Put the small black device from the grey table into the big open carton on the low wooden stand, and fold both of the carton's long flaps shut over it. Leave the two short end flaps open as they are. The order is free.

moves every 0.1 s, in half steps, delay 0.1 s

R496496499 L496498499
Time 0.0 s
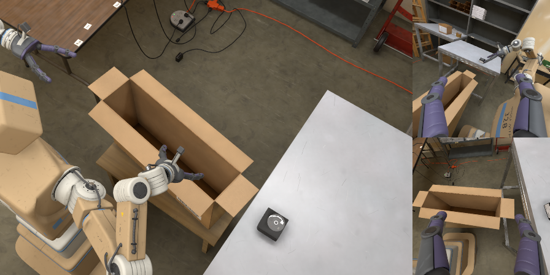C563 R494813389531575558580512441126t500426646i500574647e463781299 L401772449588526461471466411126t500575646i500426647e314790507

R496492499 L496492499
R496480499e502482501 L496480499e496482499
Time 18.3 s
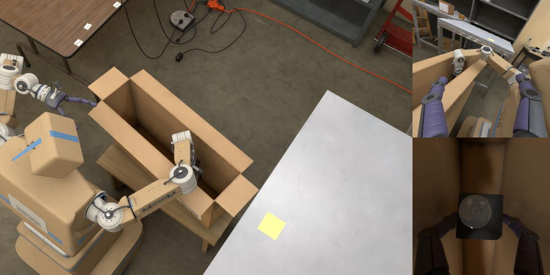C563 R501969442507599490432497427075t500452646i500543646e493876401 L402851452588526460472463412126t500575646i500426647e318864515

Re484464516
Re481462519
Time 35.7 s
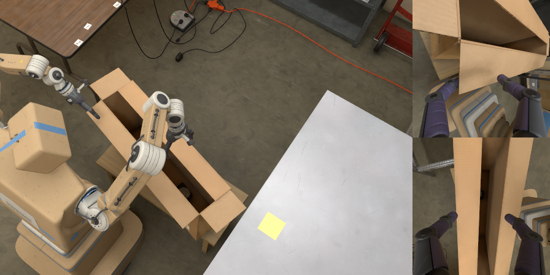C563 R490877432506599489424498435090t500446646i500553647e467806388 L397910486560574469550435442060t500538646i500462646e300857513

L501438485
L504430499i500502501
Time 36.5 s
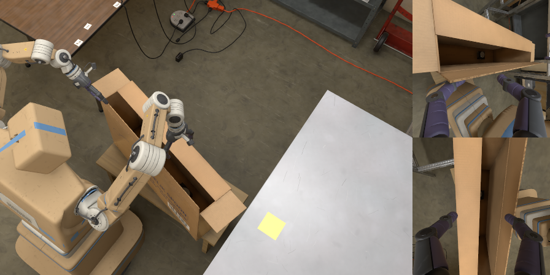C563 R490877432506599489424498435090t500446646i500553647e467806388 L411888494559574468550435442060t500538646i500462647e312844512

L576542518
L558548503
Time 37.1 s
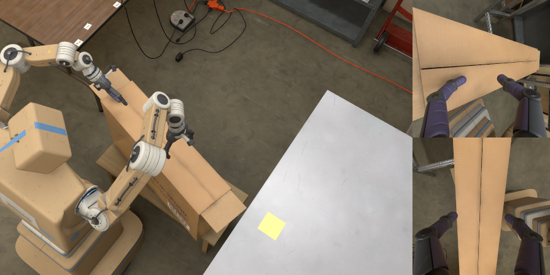C563 R490877432506599489424498435090t500446646i500553647e467806388 L427899497560574469550435442059t500538646i500464647e330849511

L501474498i500498500
L497450501
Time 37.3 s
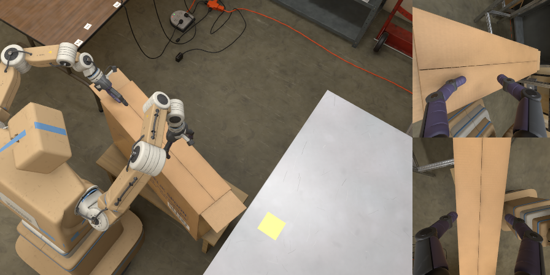C563 R490877432506599489424498436090t500446646i500553647e467806388 L427897497560574469550435442059t500538646i500463646e330847511

L492436506
L485422514
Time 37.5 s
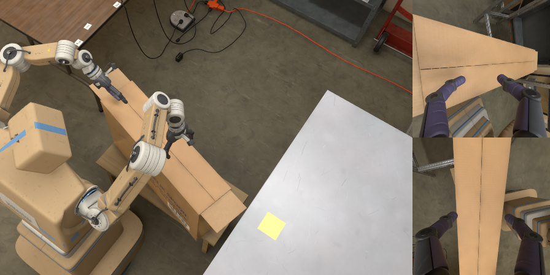C563 R490877432506599489424498436090t500446646i500553647e467806388 L427893498560574469550435442060t500538646i500462647e330846511

L478420520
L477426524
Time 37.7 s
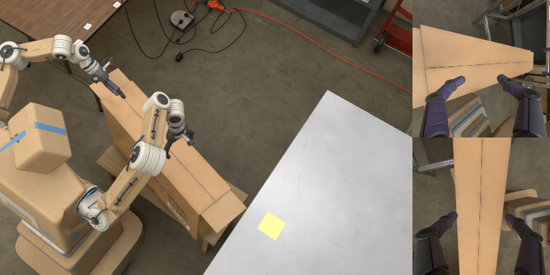C563 R490877432506599489424498436090t500446646i500553647e467806388 L425885499560574469550435442061t500538646i500462647e329842510

L477438524
L481454519
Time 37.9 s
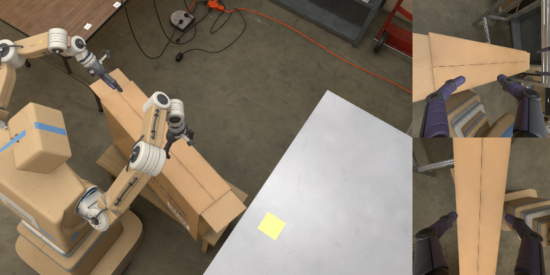C563 R490877432506599489424498436090t500446646i500553647e467806388 L422876503560574469550435442061t500538646i500462647e327835508

L485468514
L492484506
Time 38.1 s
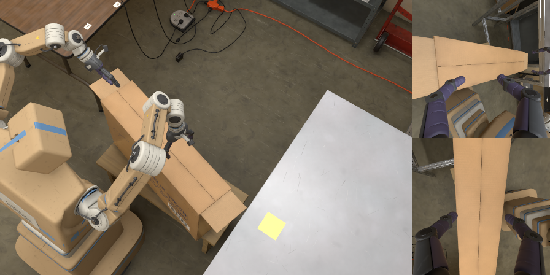C563 R490877432506599489424498436090t500446646i500553647e467806388 L421873505560574469550435442061t500538646i500462647e327833507

hold
hold
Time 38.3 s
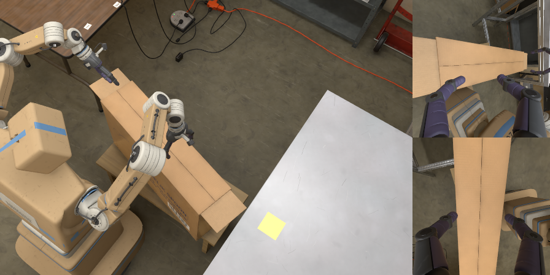C563 R490877432506599489424498436090t500446646i500553647e467806388 L420872505560574469550435442061t500538646i500462647e327833507

hold
L499496497
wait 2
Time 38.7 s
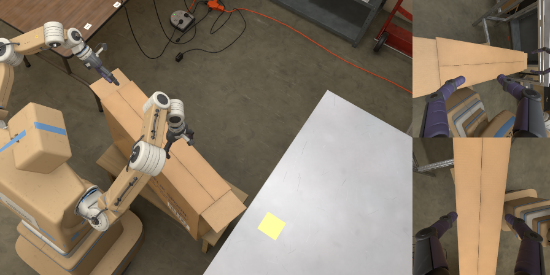C563 R490877432506599489424498435090t500446646i500553647e467806388 L421872505560574469550435442061t500538646i500462647e327832507

hold
hold
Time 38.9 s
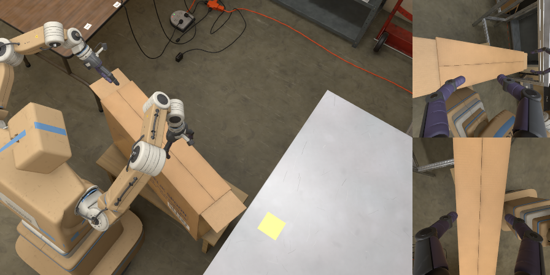C563 R490877432506599489424498435090t500446646i500553647e467806388 L421872505560574469550435442061t500538646i500462647e327832507

hold
hold
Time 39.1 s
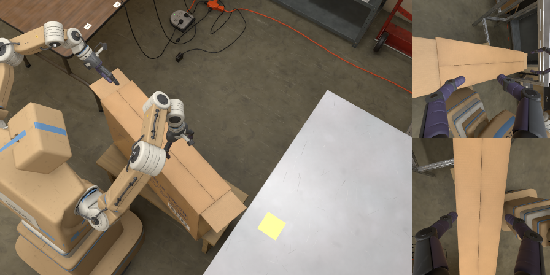C563 R490877432506599489424498436090t500446646i500553647e467806388 L421872505560574469550435442061t500538646i500462647e327832507

hold
hold
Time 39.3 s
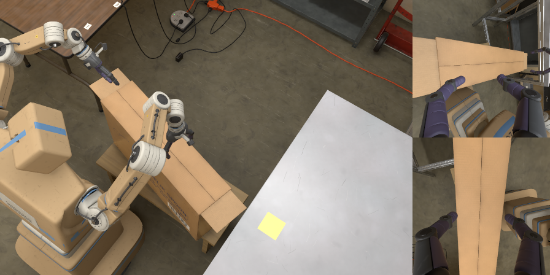C563 R490877432506599489424498436090t500446646i500553647e467806388 L421872505560574469550435442061t500538646i500462647e327832507

hold
hold
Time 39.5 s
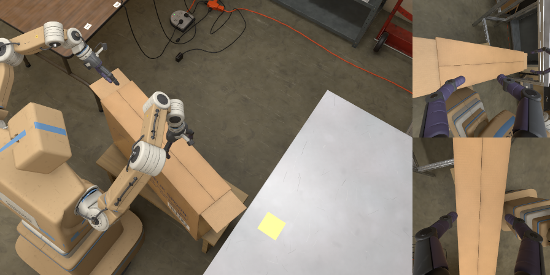C563 R490877432506599489424498436090t500446646i500553647e467806388 L421872505560574469550435442061t500538646i500462647e327832507

done
